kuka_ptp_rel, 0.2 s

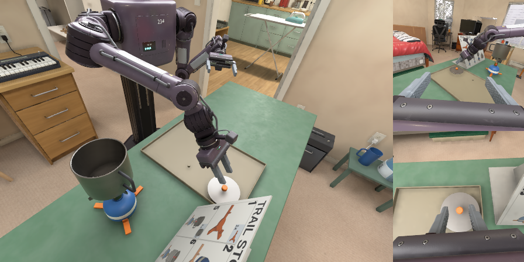R joints 98 25 -116 64 -41 0 -60, 749 -150 97, 56 15 -81, 26 -97 0, 40. L joints -7 2 36 144 -84 -11 -125, 431 155 247, 75 -65 -14, -65 -76 6, 110. Torso joints 672. Base. Camera 897 -468 575, -50 54 -67, 67 73 9

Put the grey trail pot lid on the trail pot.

R: PTP_REL {A1 -1.61, A2 -0.10, A3 -0.47, A4 -0.71, A5 2.16, A6 0.06, A7 -1.50}
